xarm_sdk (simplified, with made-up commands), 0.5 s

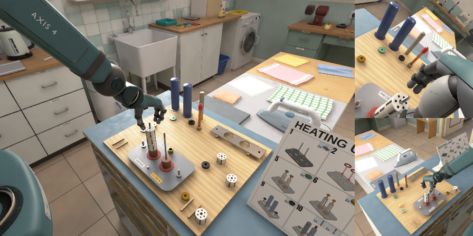R 492 48 187, 0 7 -100, 100 -3 0, 40, tips 15 19 124, 24 75 125, 7 75 126. Base. Camera 204 -392 592, 55 58 -60, 72 -69 -2
arm.set_servo_cartesian([492.1, 48.1, 186.7, 179.9, -4.2, 88.2])
arm.set_gripper_position(357)
arm.move_thumb(14.9, 19.4, 124.3)
arm.move_index(23.6, 74.6, 125.4)
arm.move_middle(6.9, 74.8, 125.6)
base.move(0.0, 0.0, 0.0)

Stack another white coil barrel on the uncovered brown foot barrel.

arm.set_servo_cartesian([552.6, -31.3, 189.1, 180.1, -10.0, 70.6])
arm.set_gripper_position(372)
arm.move_thumb(14.9, 18.3, 124.3)
arm.move_index(23.9, 74.7, 125.4)
arm.move_middle(6.6, 74.9, 125.5)
